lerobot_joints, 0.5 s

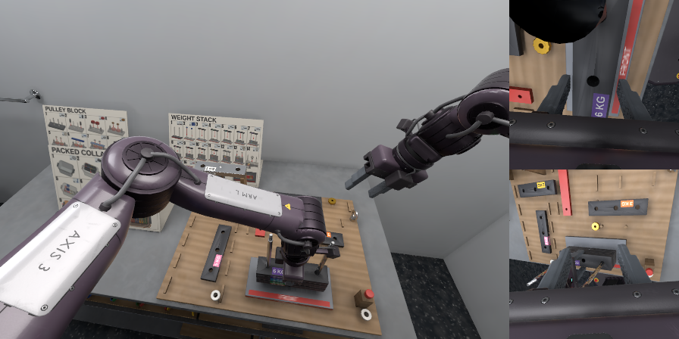R joints 123 77 -114 113 -73 18 -39, 468 -295 356, 21 32 -92, -15 -92 -36, 58. L joints 90 -14 -118 83 -61 -1 85, 379 -126 123, 8 -2 -100, -97 21 -9, 59. Torso joints 838. Base. Camera 138 -10 763, 71 -5 -70, -7 -100 0
{"right_j1.pos": 123.4, "right_j2.pos": 76.6, "right_j3.pos": -113.8, "right_j4.pos": 113.1, "right_j5.pos": -73.4, "right_j6.pos": 17.9, "right_j7.pos": -39.2, "right_grip.pos": 53, "left_j1.pos": 90.3, "left_j2.pos": -13.9, "left_j3.pos": -118.4, "left_j4.pos": 82.8, "left_j5.pos": -61.0, "left_j6.pos": -1.4, "left_j7.pos": 85.2, "left_grip.pos": 54, "t1.pos": 838.3, "forward.pos": 0.0, "left.pos": 0.0, "turn_left.pos": 0.0}

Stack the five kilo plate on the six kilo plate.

{"right_j1.pos": 123.4, "right_j2.pos": 76.6, "right_j3.pos": -113.8, "right_j4.pos": 113.1, "right_j5.pos": -73.4, "right_j6.pos": 17.9, "right_j7.pos": -39.2, "right_grip.pos": 53, "left_j1.pos": 93.9, "left_j2.pos": -12.3, "left_j3.pos": -114.6, "left_j4.pos": 86.0, "left_j5.pos": -64.3, "left_j6.pos": 0.4, "left_j7.pos": 86.3, "left_grip.pos": 53, "t1.pos": 838.2, "forward.pos": 0.0, "left.pos": 0.1, "turn_left.pos": 0.0}
